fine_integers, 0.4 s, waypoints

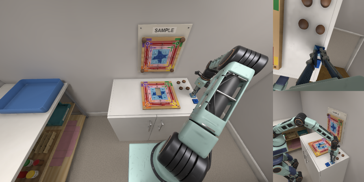R 514 -375 831, -1 0 -100, 50 -87 -1, 12. Base. Camera -3 133 1509, 63 -1 -77, -2 -100 0
51448,-37500,83148,-30290,-8139,73,1175,0,0,0

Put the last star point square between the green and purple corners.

51449,-37412,85556,-30327,-8013,79,0,3,2,0
